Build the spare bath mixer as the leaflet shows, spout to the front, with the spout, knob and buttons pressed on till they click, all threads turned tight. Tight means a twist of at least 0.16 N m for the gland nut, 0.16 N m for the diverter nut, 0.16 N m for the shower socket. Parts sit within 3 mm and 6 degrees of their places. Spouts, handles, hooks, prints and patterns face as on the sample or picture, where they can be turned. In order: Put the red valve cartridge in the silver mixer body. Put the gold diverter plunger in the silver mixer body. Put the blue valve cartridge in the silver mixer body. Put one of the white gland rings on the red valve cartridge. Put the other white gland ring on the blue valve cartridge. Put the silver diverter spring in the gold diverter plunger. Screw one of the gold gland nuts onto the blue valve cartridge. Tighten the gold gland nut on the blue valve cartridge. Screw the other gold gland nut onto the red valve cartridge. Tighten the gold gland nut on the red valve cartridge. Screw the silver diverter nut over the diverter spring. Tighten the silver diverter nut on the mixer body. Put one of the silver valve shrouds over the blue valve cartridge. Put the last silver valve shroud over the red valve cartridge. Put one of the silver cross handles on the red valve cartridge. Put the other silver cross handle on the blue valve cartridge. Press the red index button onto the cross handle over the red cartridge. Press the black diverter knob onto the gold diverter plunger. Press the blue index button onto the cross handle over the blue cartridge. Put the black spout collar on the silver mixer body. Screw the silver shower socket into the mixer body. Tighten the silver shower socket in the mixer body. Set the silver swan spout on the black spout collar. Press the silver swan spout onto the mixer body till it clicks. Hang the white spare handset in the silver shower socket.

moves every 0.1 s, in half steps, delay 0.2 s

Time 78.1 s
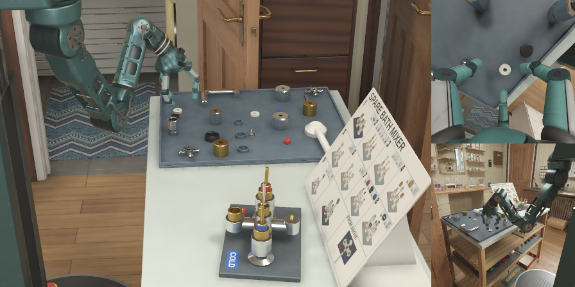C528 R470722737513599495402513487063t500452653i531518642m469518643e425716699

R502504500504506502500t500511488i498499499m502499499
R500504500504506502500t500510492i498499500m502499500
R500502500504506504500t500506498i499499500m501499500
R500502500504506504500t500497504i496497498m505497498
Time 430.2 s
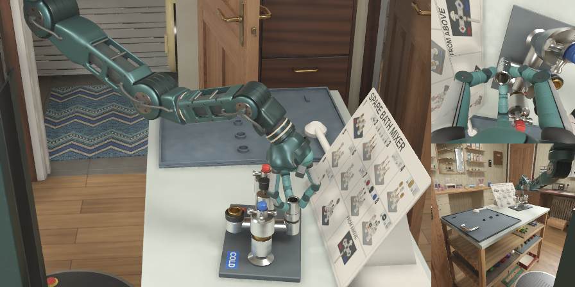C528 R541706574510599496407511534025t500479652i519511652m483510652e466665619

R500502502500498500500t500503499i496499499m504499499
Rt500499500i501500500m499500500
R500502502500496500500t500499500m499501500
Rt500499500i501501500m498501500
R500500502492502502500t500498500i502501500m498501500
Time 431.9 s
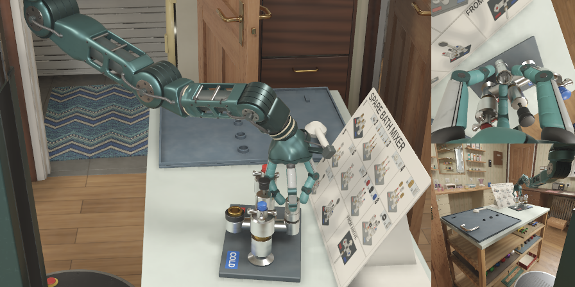C528 R541706574508598481414497449036t500474653i523513652m477513652e468654615

hold
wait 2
R500502498
hold
hold
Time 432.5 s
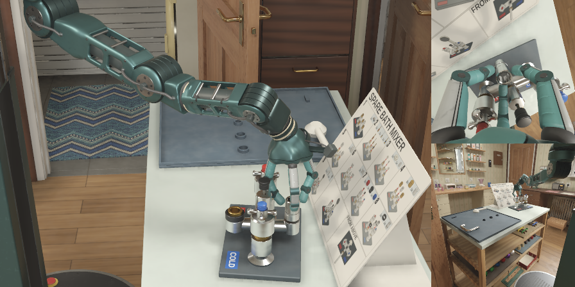C528 R541706574508598481415497448036t500474653i523513652m477513652e468652615

hold
Rt500506499i496498500m504498500
R500498500500502500500
Rt500506500i496498500m504498500
R500500500500508498500t500499500i501500500m504497500
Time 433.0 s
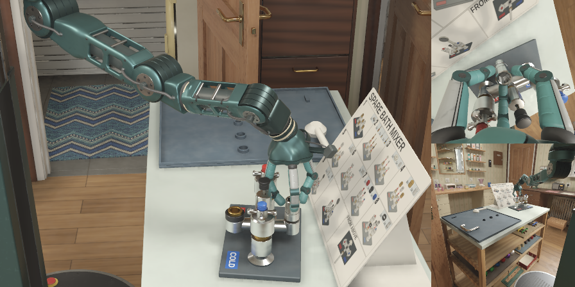C528 R541706574508598481414497449030t500478652i521512653m480512652e468652615

R500500500502534494500t500499500m502499500
R500502500504560490500t500506498i493496497m506496497
R500502502506576486500t500511496i487493494m511494494
R502500502505582484500t500514494i484491492m515491491
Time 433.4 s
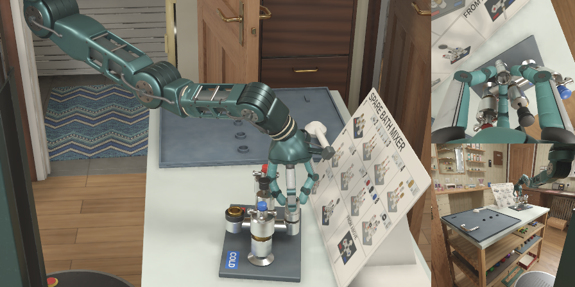C528 R541706574507598481404501470028t500478653i520512652m481511653e467661617

R502500502505584482500t500512495i488493495m513493494
R502500502505582482500t500513494i487492494m514492493
R502498502504556488500t500515493i485492493m515491492
Rm516490491
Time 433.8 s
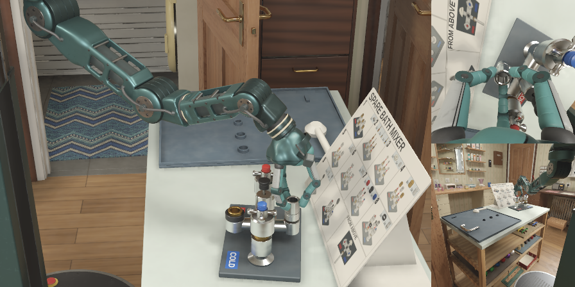C528 R541706574508598481406513530025t500478653i518510651m482510652e466670624

R502498500
hold
Rt500513494i487493494m514492493
Rt500506498i495497498m506496498
R502498500500498500500t500499500i500500501m499500500
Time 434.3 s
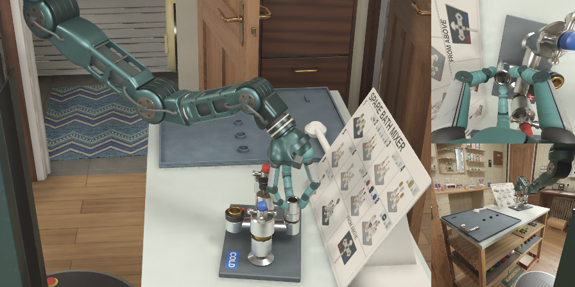C528 R541707574507598481409514540025t500478653i518510651m482510652e466671625

Rt500499500i501501500
R502500500500494500500t500498500i501501500m499501500
R500502500496468506500t500498499i501501499m499501499
R500502500494438512500t500497499i502501499m498501499
R500500500495422516500t500498500m498501500
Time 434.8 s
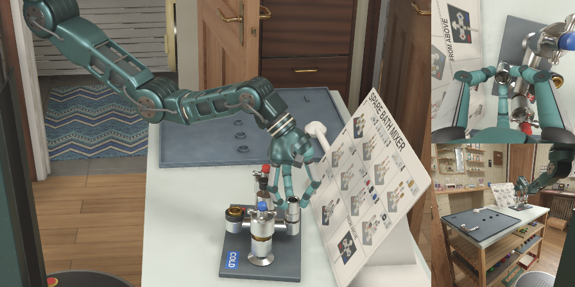C528 R541706574507598481407514535030t500476653i521512652m481511652e466670624

R500500500495418516500
R500500500495416516500t500499500
R500500500495418516500i500500501m499501500
R500498500496444510500i500500501
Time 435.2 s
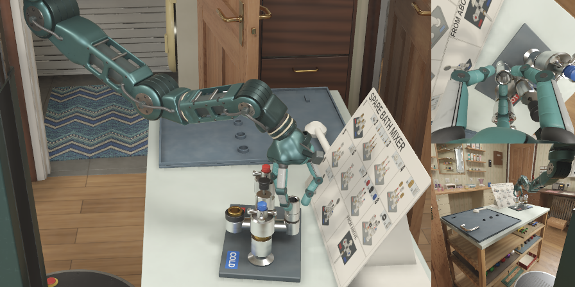C528 R541707574507598480402503479034t500474653i522513651m479512652e467661618

R500498500500476504500m499501500
hold
R498498500500500500500
R498500500
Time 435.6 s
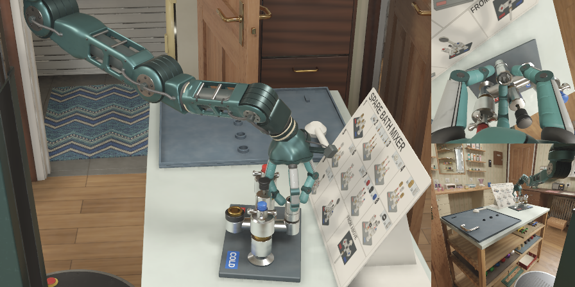C528 R541706574507598481415496448036t500473652i523513652m478513652e469651615

hold
Rt500501500
Rt500505500i497498500m503498500
R500500500500502500500
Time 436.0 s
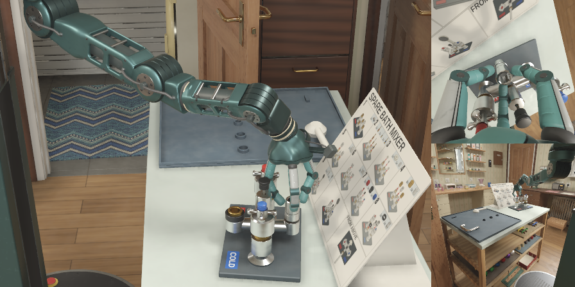C528 R541706574507598481415496448036t500473652i522513652m478513652e468652615

R502500500500504500500t500505500i499500500
R500500500500504498500t500505500i501501500m503498500
R500500500502524494500t500499500m503498501
R500500500504554490500t500501500i499500500m500500501
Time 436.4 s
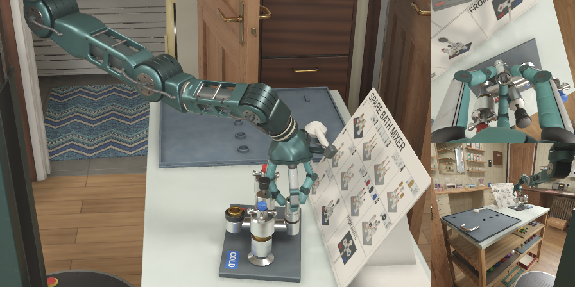C528 R541706574508598481414497450029t500478653i522513652m480511652e468653615

R500500500506574486500t500507497i492495497m506496497
R500502502505580484500t500513495i486492494m512493493
R500502500505584484500t500513494i486492493m514492492
R500500500505584484500t500510495i489494495m511494494
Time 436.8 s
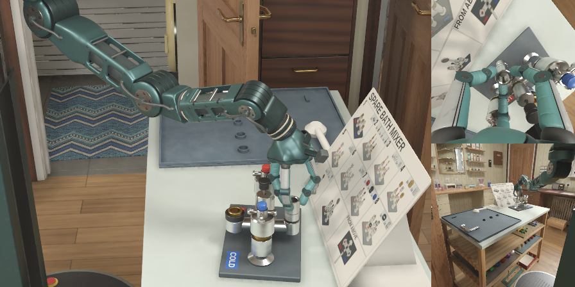C528 R541706574507598481400507495026t500479652i520511652m482510652e466666620

R500498500504566486500i490494496m510494495
R500498500502532492500
hold
Rt500511496m510493495
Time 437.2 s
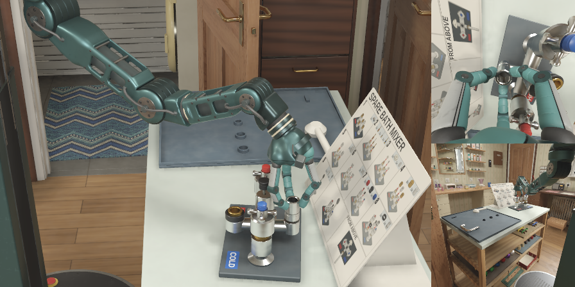C528 R541706574508598480409515539025t500479652i519511651m482510651e466671625

Rt500512495i488492495m512492494
Rt500514494i486491494m514491493
Rt500514493i485491493m515491492
R498498500i485491493
R496498500t500512494i488492494m512492493
Rt500510496i491494496m509494496
Rt500512495i489493495m511493494
Rt500513494i487492494m513492493
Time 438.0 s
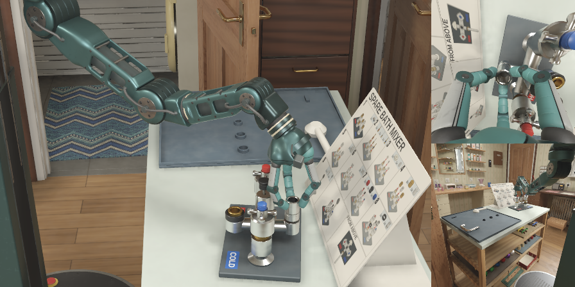C528 R541706574508598481409515539025t500480652i519511651m483510651e466671625

Rt500511495i490493495m510493494
Rt500504499i496498499m504498499
R498498500500498500500t500499500i501500500m499500500
Rt500499500i501501500m499501500
R498500500500492502500t500498500i502501500m498501500
R498500500498464508500t500498500i502501500m498501500
R498500500494434514500t500498499i502501500m498501500
